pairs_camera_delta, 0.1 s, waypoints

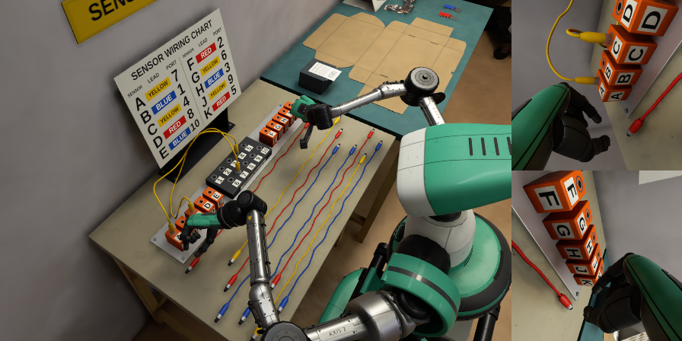R 181 -196 1296, 36 2 93, -81 -49 32, 10, tips 15 29 125, 15 65 126, 7 43 74, -10 41 66, -22 39 60. L -169 210 956, -39 89 21, 85 44 -28, 10, tips 15 -29 125, 15 -64 125, 7 -44 74, -10 -40 66, -21 -39 59. Base. Camera 1805, 2 -63 -78

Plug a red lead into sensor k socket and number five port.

R: position x=+11 y=+7 z=+29 rotation rx=+1.7 ry=+1.6 rz=-3.6 grip=-1 thumb thumb_x=+1 thumb_y=+0 thumb_z=+0 index index_x=+0 index_y=+0 index_z=+0 middle middle_x=+0 middle_y=+0 middle_z=+0 ring ring_x=+0 ring_y=+0 ring_z=+0 little little_x=+1 little_y=+0 little_z=-1 | L: position x=+2 y=+19 z=+23 rotation rx=-4.3 ry=+0.5 rz=+1.6 grip=-1 thumb thumb_x=+0 thumb_y=+0 thumb_z=+0 index index_x=+0 index_y=+0 index_z=+0 middle middle_x=+0 middle_y=+0 middle_z=+0 ring ring_x=+0 ring_y=+0 ring_z=+0 little little_x=+1 little_y=+0 little_z=-1 | base forward=+0 left=+0 turn_left=+0.0
